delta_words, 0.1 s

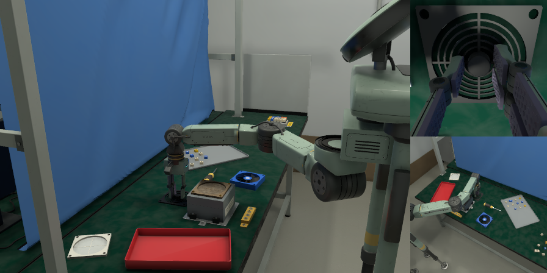R -123 689 1370, 0 100 0, -93 0 36, 32. Base. Camera 712, -1 31 95, 100 2 0

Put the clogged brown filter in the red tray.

R up 6 B500500500
